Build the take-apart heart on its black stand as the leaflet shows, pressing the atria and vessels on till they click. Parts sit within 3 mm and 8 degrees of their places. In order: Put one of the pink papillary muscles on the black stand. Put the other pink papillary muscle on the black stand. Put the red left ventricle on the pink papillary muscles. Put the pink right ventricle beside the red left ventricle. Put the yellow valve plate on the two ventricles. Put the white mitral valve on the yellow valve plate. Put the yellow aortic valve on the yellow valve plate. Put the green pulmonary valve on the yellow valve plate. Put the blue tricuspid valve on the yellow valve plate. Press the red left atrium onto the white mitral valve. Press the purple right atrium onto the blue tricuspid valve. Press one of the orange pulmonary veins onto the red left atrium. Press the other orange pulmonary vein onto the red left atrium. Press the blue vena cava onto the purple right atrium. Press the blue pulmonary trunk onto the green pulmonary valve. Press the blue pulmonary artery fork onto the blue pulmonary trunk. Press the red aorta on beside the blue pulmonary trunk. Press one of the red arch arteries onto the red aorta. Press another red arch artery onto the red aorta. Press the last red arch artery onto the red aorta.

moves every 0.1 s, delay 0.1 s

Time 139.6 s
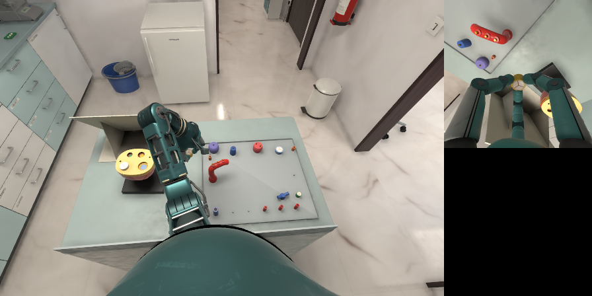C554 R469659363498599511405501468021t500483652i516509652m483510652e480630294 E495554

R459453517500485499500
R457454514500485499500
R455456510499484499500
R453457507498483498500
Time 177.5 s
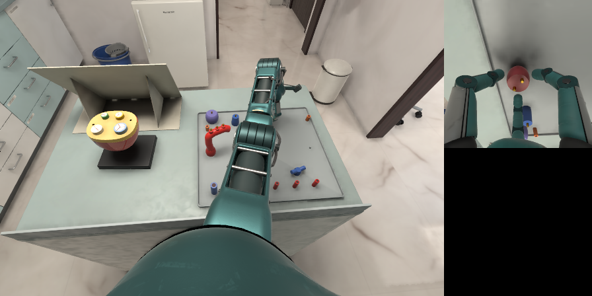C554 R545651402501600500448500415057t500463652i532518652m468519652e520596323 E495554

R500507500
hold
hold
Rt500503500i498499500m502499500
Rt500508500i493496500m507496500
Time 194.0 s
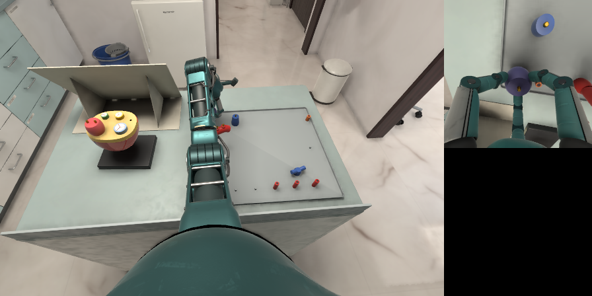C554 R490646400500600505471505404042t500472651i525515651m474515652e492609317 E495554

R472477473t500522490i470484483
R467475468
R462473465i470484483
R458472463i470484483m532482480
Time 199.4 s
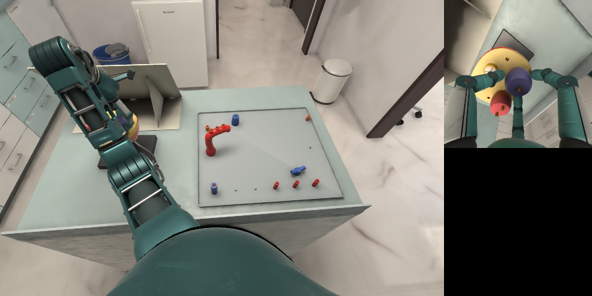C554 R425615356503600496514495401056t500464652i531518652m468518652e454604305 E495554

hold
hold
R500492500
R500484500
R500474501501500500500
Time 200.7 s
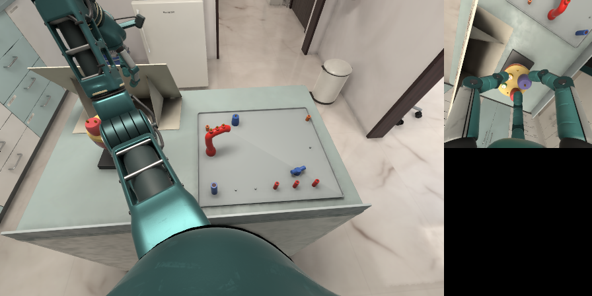C554 R439587372504600502502502400038t500474652i525514652m476514653e458581318 E495554

R553497535504510498500i496498500m504498500
R554501533504510499500t500503499i498499499m504498498
R556504531505510499500t500508497i490494496m510494495
R557506528505510499500t500501500i499500500m501499500
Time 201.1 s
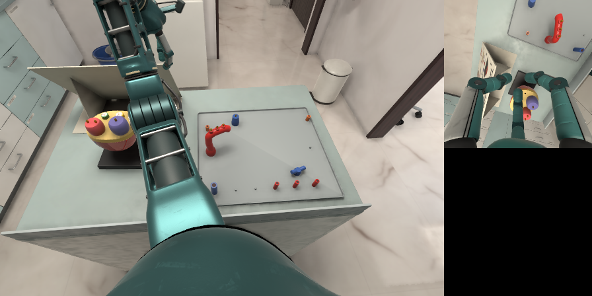C554 R461586387507600506487507401026t500479652i519511652m482511652e470578325 E495554

R558508526505510499500t500504499i496498499m504498499
R558510523505510499500t500496502i503502503m495503503
R559512521505509499500i502501502
R560514518504509499500
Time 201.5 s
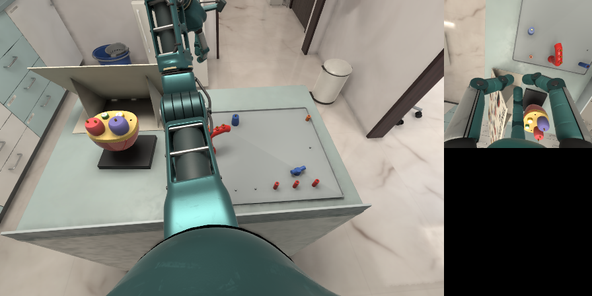C554 R485589399509599511472513405018t500483651i515509651m486508651e484579328 E495554

R560514515505509500500
R560516512505509500500
R560518510505509500500
R560519508505509500500
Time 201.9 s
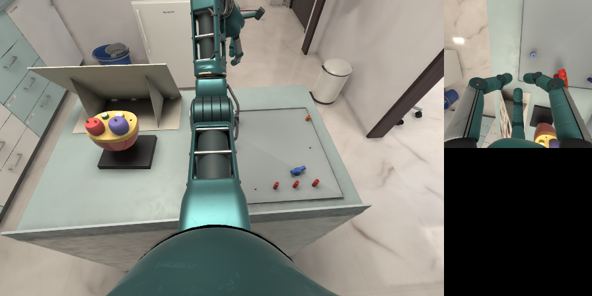C554 R510595406511598516460519410024t500479653i517510653m482510653e498583329 E495554

R561520506505509500500
R560521503504508500500
R559523500504508500500
R558525498505508500500
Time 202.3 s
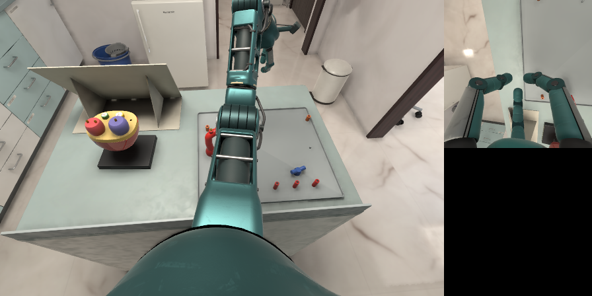C554 R536603408513597520449524417024t500479653i517510653m482510653e512587327 E495554

R558527496505508500500
R556530494504508501500
R555532493504507501500
R552535491504507500500
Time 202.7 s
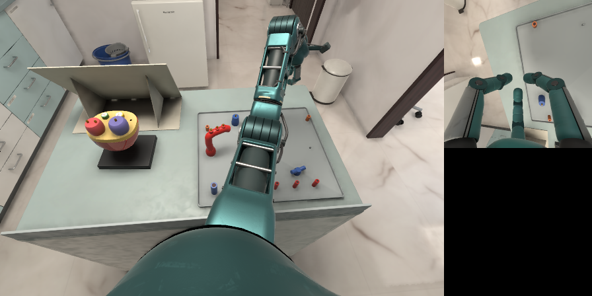C554 R560615407515596524440528425025t500479653i517510653m482510653e524593323 E495554

R549538490504507500500
R542540490504506500500
R536541491503504500500
R525539493502503500500
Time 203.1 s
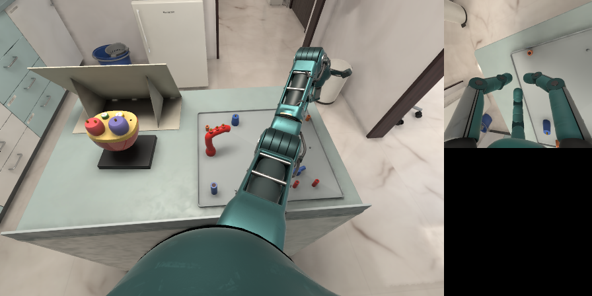C554 R580630404516595528433531433025t500479653i517510653m482510653e533598317 E495554

R517534495502502500500
R508528497
R504522499501501500500
R501512500
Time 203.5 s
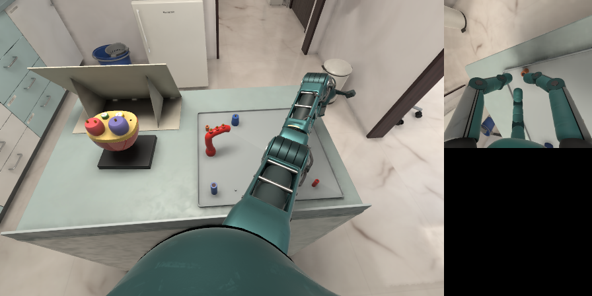C554 R588644401517594529431532436025t500479653i517510653m482510653e536600314 E495554

hold
hold
hold
hold
R499504500
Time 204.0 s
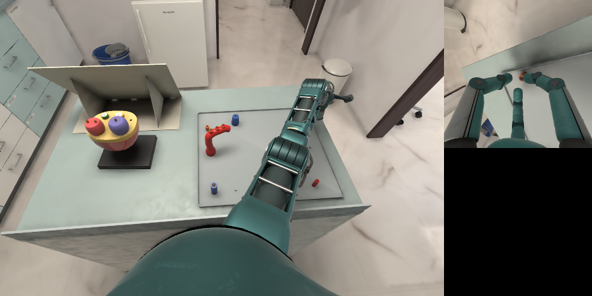C554 R589648401517594530430533436025t500479653i517510653m482510653e536600314 E495554

R499510500
R499514500
R500514500
R500512500
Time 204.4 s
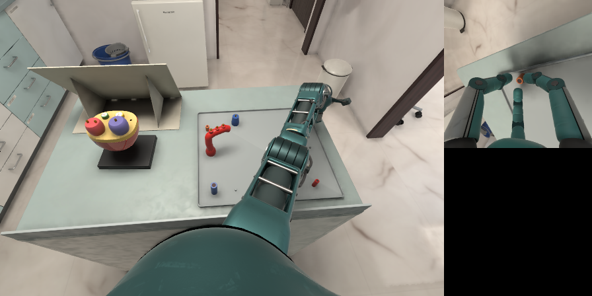C554 R589652401517594530430533436025t500479653i517510653m482510653e536600314 E495554

R500509500
R499505500
hold
hold
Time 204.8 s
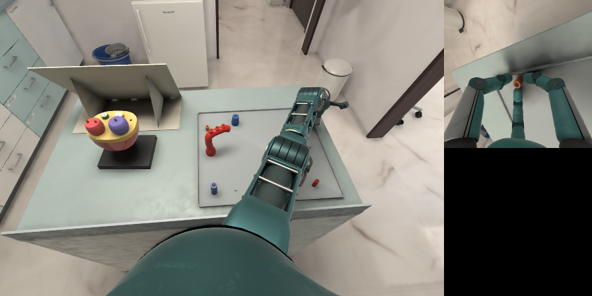C554 R589656401517594530430533436025t500479653i517510653m482510653e536600314 E495554

Rt500503500i497498500m503498500
Rt500506500i495497500m505497500
hold
Rt500506500i495497500m505497500
Rt500505500i495497500m505497500
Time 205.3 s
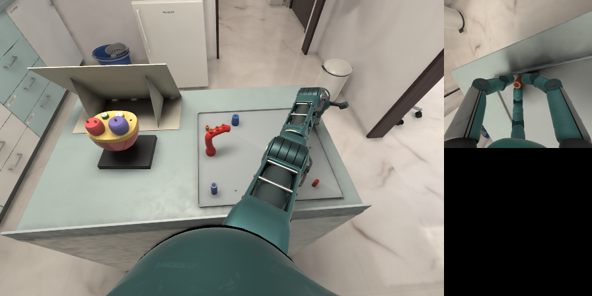C554 R589656401517594530430533436017t500483653i514508653m485509653e536600314 E495554

Rt500502499i498499499m502499499
Rt500510494i486492491m514492491
Rt500520488i475486481m525485481
Rt500525484i469482474m532482474
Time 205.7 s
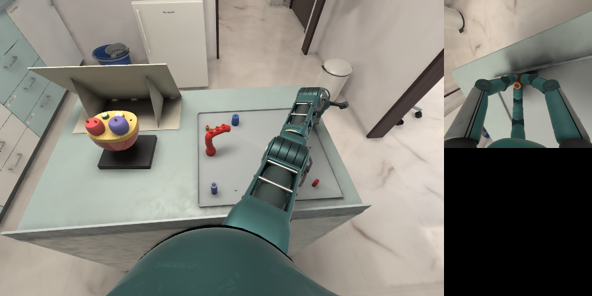C554 R589656401517594530430533436011t500487652i512507653m488507653e536600314 E495554

hold
hold
R500495500t500522486
R500491500
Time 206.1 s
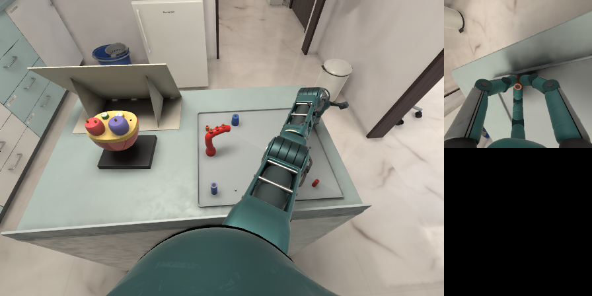C554 R589656401517594530430533436008t500489651i511506652m488507652e536600314 E495554

R500487500
R500487500
R500491500
R500497500499500500500
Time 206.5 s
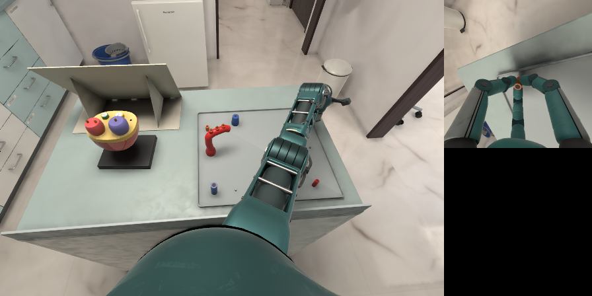C554 R589651401517594530430533436008t500489651i511506652m488507652e536601314 E495554

hold
hold
R499491500
R497481501
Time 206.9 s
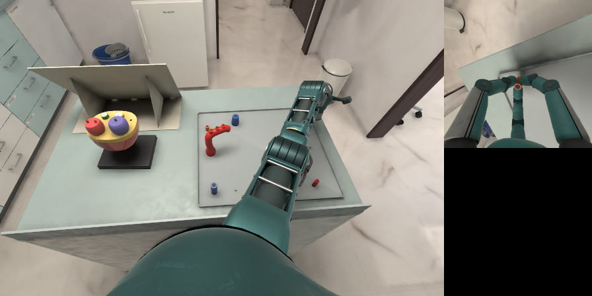C554 R589650401517594529430532436008t500489651i511506652m488507652e536600314 E495554

R493472502500499500500
R488467504499498500500
R479462507499497500500
R470459510499496500500
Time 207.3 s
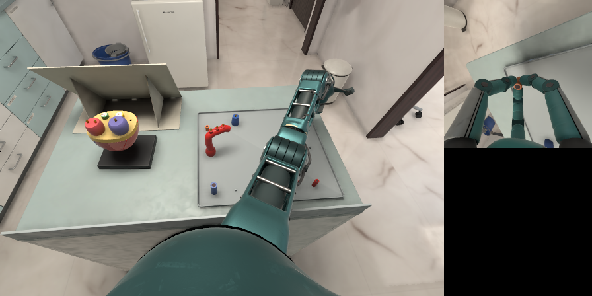C554 R586640402517594529431532435008t500489651i511506652m488507652e535600315 E495554

R461459511498494499500
R455459512497493499500
R450462512497493500500
R447465511497492500500i469484475m531483475
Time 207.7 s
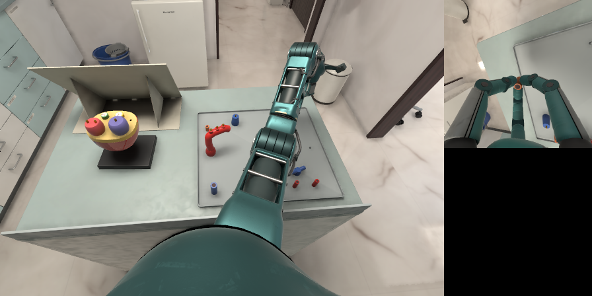C554 R571623407515595528437532429008t500489651i511506652m488507652e529596320 E495554

R445468509497492500500i469484475m531483475
R444470507497492500500i469484475m531483475
R443473505498492501500i469484475m531483475
R442475504498491501500i469484475m532483475
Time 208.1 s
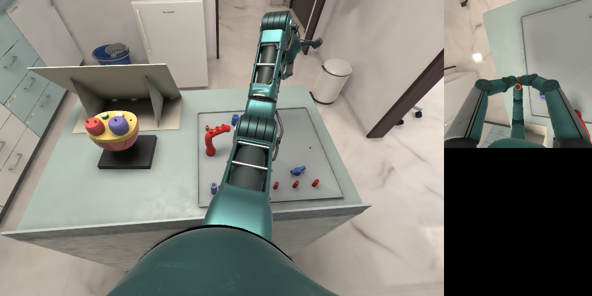C554 R548609410513596526445529421008t500489651i511506652m488507652e518591325 E495554

R441476502498491500500t500521487i469484475m532483475
R441477499497491500500i469484475m532483475
R440479496497491500500i469484475m532484475
R439480495498490501500i469484475m532484475
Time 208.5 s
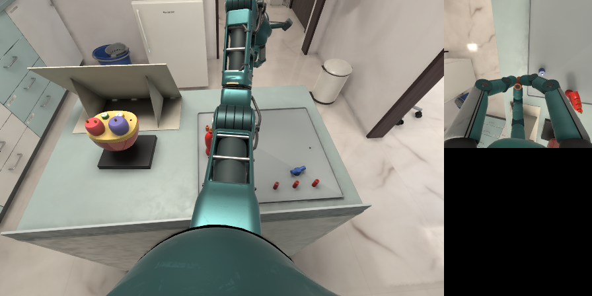C554 R523599411509596525456526414008t500489651i511506652m489507652e506587328 E495554

R439482492498490501500i469484475m532484475
R440482490497490501500i469484475m532484475
R440484487497490500500i468484475m532484475
R440486484498490500500i468484474m532484474
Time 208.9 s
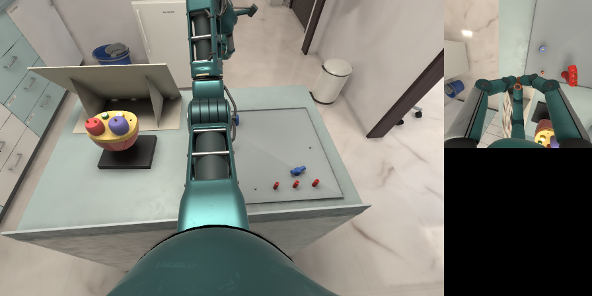C554 R498591408505597523468523408008t500489651i511506652m488507652e493583329 E495554

R440487481498490501500i468484474m532484474
R441488480498490501500i468484474m532484474
R442489477498490501500i468484474m532484474
R443491474498490501500i468484474m532484474
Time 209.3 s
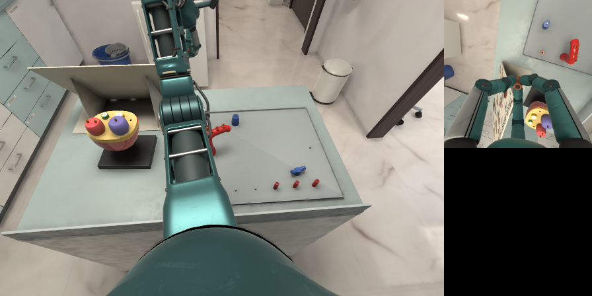C554 R473585400502598521482521404008t500489651i511506652m489507652e480580327 E495554

R445492472498490501500i468484474m532484474
R445494470498489501500i468484474m532484474
R446496466498489501500i468484474m532484474
R448499464498489501500i468484474m532484474
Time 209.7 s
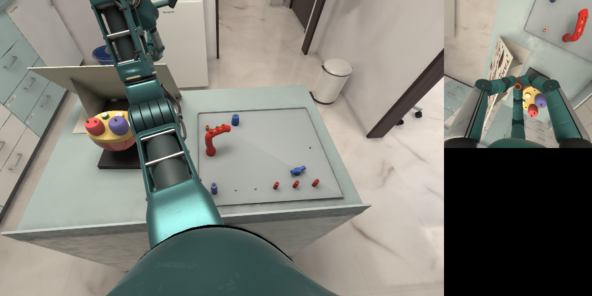C554 R449582388498598518497518402008t500489651i511506652m489507652e466580322 E495554

R450502462499489501500i468484474m532484474
R452506460499489501500i468484474m532484474
R454513458499489501500i468485474m532484474
R459519459498490501500i468485474m532484474
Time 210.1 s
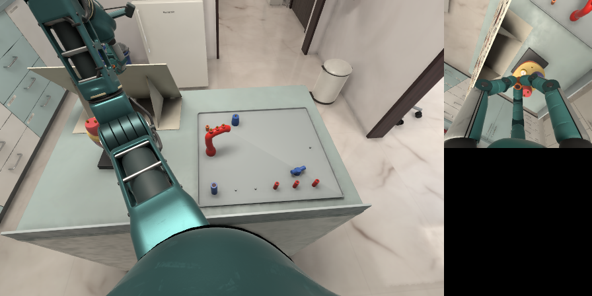C554 R427583372494598517512517402008t500489651i511506652m489507652e454584315 E495554

R466527464498491501500i468485474m532484474
R475532472499493501500i468485474m532484474
R485535482500495501500i468485474m532484474
R493532491i468485474m532484474
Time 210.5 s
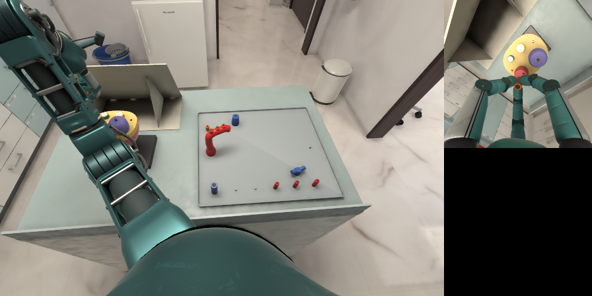C554 R413593357491599514525516404008t500489651i511506652m489507652e447594305 E495554

R498526497i468485474m532484474
R500519500499500500500i468485474m532484474
R501510501i468485474m532484474
Ri468485474m532485474
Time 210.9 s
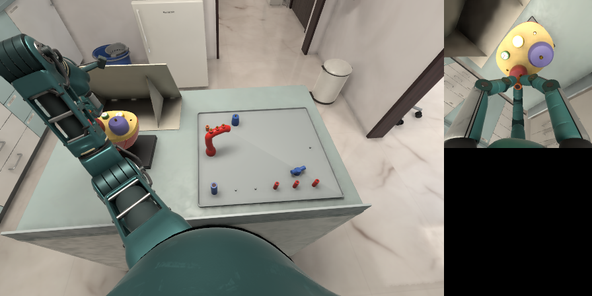C554 R411605355490599514526516405008t500489651i511506652m489507652e449603301 E495554

R500500500i468485474m532485474
Ri468485474m532485474
Ri468485474m532485474
R500501500i468485474m532485474
R500503500t500521488i468485474m533485474
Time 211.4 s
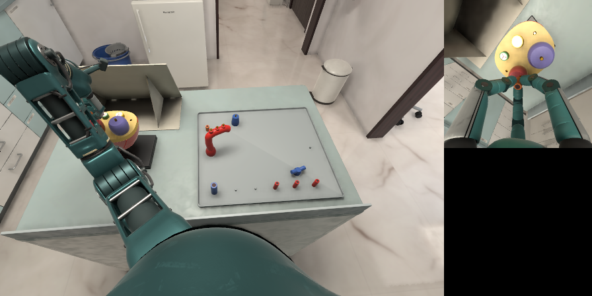C554 R411605355490599513526516405008t500489651i511506652m489507652e449603301 E495554

R500504500i468485474m533485474
R501503500501500501500i468485474m533485474
R501503499i468485474m533485474
R500503500500500500500i468485474m533485474
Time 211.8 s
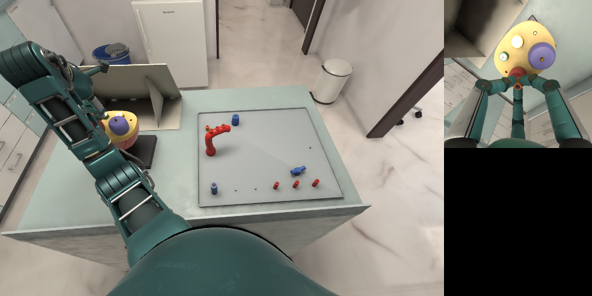C554 R411607355489598514526517405008t500488651i511506652m489507652e449605300 E495554

R500502500i467485474m533485474
R500501500i467485474m533485474
Ri467485474m533485474
Ri467485474m533485474
Ri467485474m533485474
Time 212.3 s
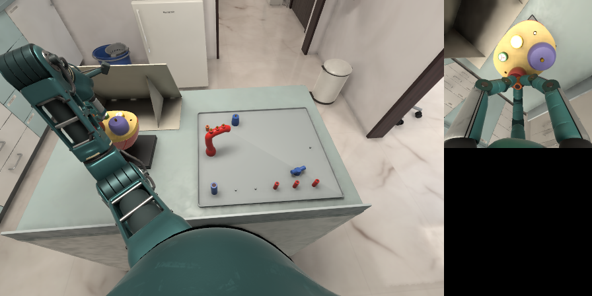C554 R411608355490598514526516405008t500488651i511506652m489507652e450605300 E495554

R500502500i467485474m533485474
R500503500i467485474m533485474
R500505500i467485474m533485474
R500504500i467485474m533485474
R500504500i467485474m533485474
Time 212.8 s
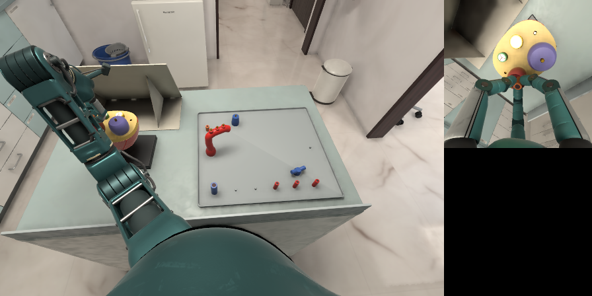C554 R411609355490598514526516405008t500488651i511506652m489507652e450606300 E495554

Ri467485474m533485474
Ri467485474m533485474
Ri467485474m533485474
Rt500520488i467485474m533485474
R500502500i467485474m533485474
R500501500t500516492i474488482m526488482
R500500500t500506497i490496495m510496495
Rt500499500i501500500m499500500
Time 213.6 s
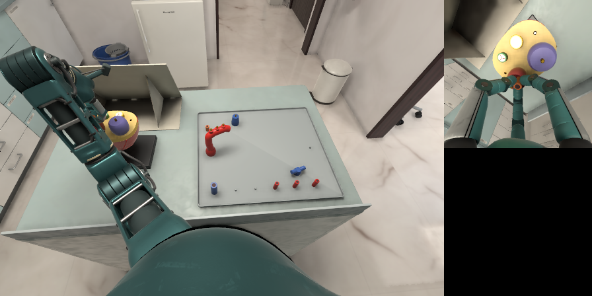C554 R411609355490598514526516405009t500488651i511506652m488507652e450606300 E495554

Rt500499500
Rt500498500i501501500m499501500
Rt500498499i501501499m499501499
Rt500495500i504503500m496502500
Rt500495500i505503500m495503500
R500500500t500496501m497502501
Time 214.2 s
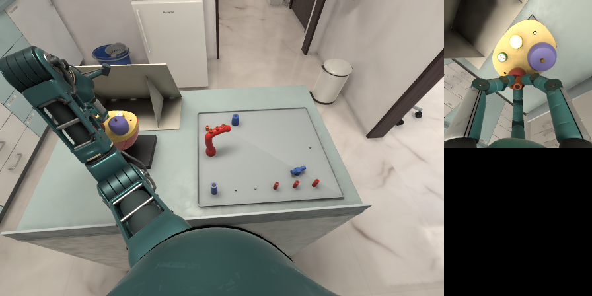C554 R411609355490599514526516405016t500484651i514508652m485508652e450606300 E495554

hold
hold
Rt500499500
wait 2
R500492500
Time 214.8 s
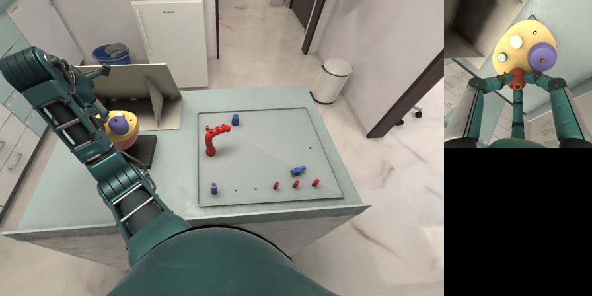C554 R411609355490598514526516405025t500479652i518510652m482510653e450606300 E495554

R500484500
R502474502500501500500
R506469505
R516465513499504500500
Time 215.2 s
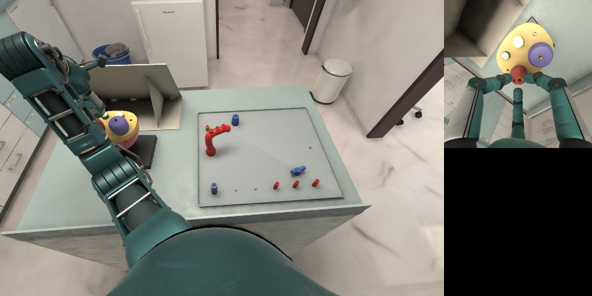C554 R411601355490598514526516405025t500479652i518510652m482510653e448602301 E495554

R528466521497507500500
R540469528496509499500
R547475532496510499500
R552483532497512499500
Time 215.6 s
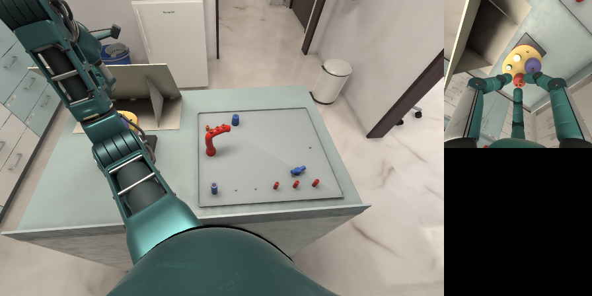C554 R424588364492599511516512402025t500479652i518510652m482510653e451590311 E495554

R555490531497512499500
R557498528496512499500
R557506526496512499500
R556516522497512498500
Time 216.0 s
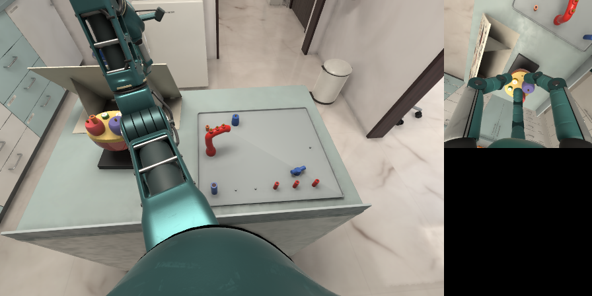C554 R447585377495600506499506400025t500479652i518510652m482510653e464583321 E495554

R555524519497511498500
R551533515498510498500
R547541512498509498500
R540549509498508498500
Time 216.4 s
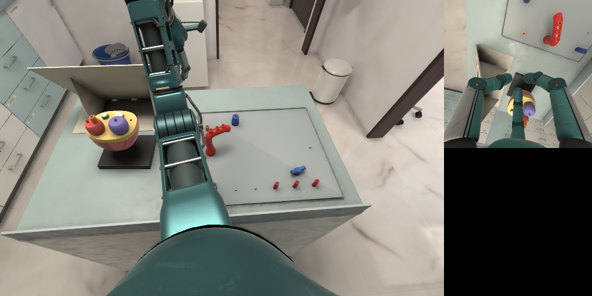C554 R469596384498600503483502401025t500479652i518510652m482510653e478588324 E495554

R533553507499507499500
R526557505499505499500
R520560503499504499500
R515560502499503499500
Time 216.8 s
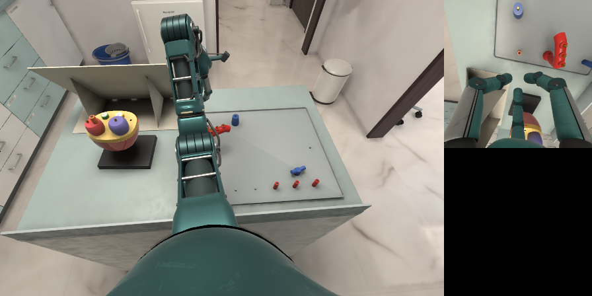C554 R483619387499600500475500403025t500479652i518511652m482510653e487602321 E495554

R510556501
R506547500501501500500
R503540500501501500500
R502532500
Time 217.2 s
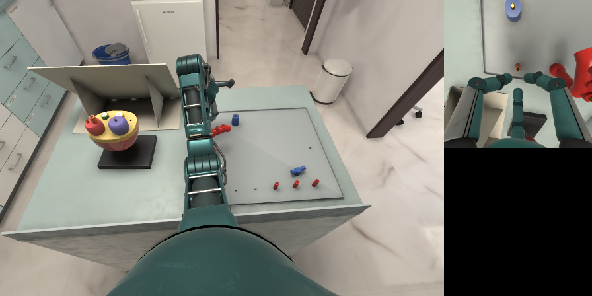C554 R487641387500600500472500404025t500479652i518511652m482510653e490614314 E495554

R501526500
R500515500
hold
R500500500
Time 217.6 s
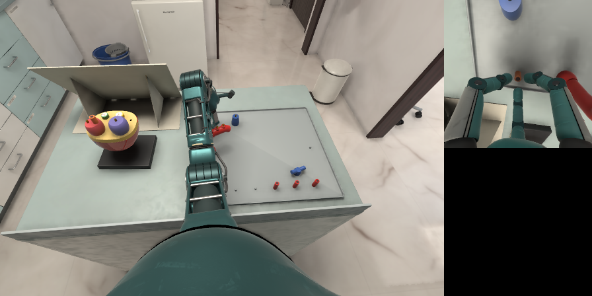C554 R487650388500600500472500404025t500479652i518511652m482510653e491618311 E495554

hold
R500501500
R500505500
R500510500499501500500
R500512500
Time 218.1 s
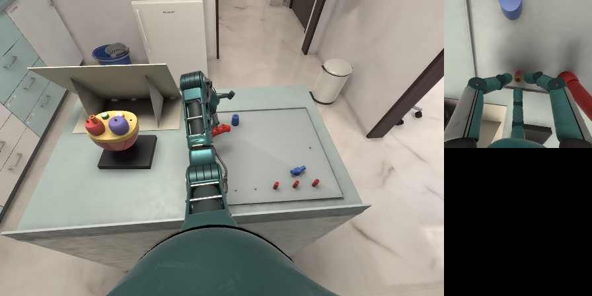C554 R487651388500600500472500404025t500479652i518511652m482510653e491619310 E495554

R500511500
R500507500
hold
hold
